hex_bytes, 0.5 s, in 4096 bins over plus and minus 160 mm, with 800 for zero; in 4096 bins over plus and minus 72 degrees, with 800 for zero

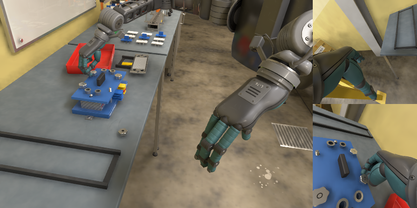R -236 446 872, 0 100 -1, -82 0 -58, 0, tips 5 60 111, 23 58 123, 8 62 125, -10 43 56. L 145 304 323, 0 100 0, 85 0 53, 96, tips 15 12 123, 21 -106 124, 4 -106 125, -12 -107 122. Base. Camera 533, 3 56 83, 100 -5 0

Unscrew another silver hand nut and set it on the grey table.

7F78007FF7FF8077F764385C5AD85080B8BB8208048CD8318017E784D8008008008008008000008008008008008008008008008008008008007FF8007FE
